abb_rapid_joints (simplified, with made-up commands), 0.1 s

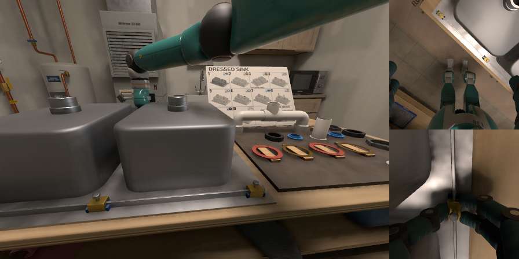R joints 89 40 -69 36 -91 87 -128, 638 -277 24, -4 4 -100, 79 -62 -6, 9, tips 0 -13 144, 12 13 145, -12 13 145. L joints 122 46 -66 77 -68 111 -25, 469 71 349, 0 0 -100, 0 -100 0, 126, tips 0 75 145, 12 -74 147, -12 -74 147. Torso joints 466. Base. Head -46 20. Camera 173 -67 196, 65 -67 -34, -72 -70 0
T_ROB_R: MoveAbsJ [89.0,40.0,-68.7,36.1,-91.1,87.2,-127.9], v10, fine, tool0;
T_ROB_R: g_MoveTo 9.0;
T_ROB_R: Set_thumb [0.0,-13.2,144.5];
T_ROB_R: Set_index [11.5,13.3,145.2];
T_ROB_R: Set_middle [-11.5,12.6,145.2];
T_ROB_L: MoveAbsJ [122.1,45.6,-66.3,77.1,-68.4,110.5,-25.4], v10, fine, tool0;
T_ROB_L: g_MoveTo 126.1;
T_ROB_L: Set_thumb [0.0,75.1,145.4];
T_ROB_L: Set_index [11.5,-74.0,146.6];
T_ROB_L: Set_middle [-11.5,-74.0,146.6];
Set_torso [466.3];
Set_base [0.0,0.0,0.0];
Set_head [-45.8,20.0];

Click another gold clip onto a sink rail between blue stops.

T_ROB_R: MoveAbsJ [89.0,40.0,-68.6,36.1,-91.0,87.4,-128.0], v40, fine, tool0;
T_ROB_R: g_MoveTo 0.0;
T_ROB_R: Set_thumb [0.0,5.3,135.0];
T_ROB_R: Set_index [11.5,-0.7,139.3];
T_ROB_R: Set_middle [-11.5,-1.4,139.2];
T_ROB_L: MoveAbsJ [121.8,45.6,-66.3,77.3,-68.4,110.3,-25.4], v30, fine, tool0;
Set_torso [467.2];
Set_base [-0.1,0.0,0.0];
